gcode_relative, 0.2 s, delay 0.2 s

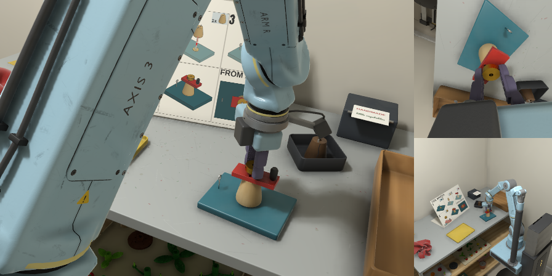R 492 -105 912, 0 0 -100, 78 62 0, 26. Base. Camera -37 -213 1287, 80 30 -52, 40 -92 7

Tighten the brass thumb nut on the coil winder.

G91 G1 X-1.4 Y3.2 Z0.0 A0.0 B0.0 C-19.4 S0.3
